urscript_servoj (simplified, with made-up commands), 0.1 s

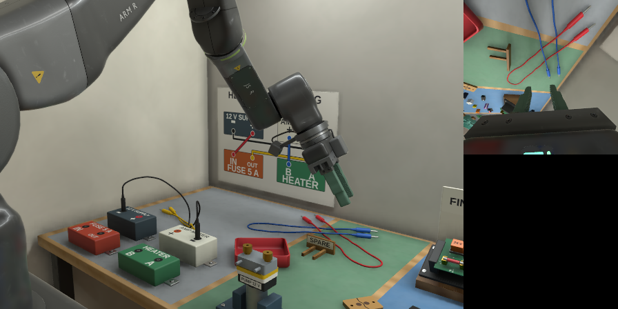R joints -10 67 63 -38 51 -73, 749 -33 94, 19 -45 -87, 95 31 4, 38. Torso joints 417. Base. Camera -28 -394 347, 75 63 -20, 64 -77 0
servoj([-0.1820, 1.1640, 1.0957, -0.6624, 0.8814, -1.2658])
rq_move(168)
set_torso([0.417])
set_base([0.000, 0.000, 0.0000])

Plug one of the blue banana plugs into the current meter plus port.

servoj([-0.1913, 1.2442, 1.0678, -0.8807, 0.9000, -1.1471])
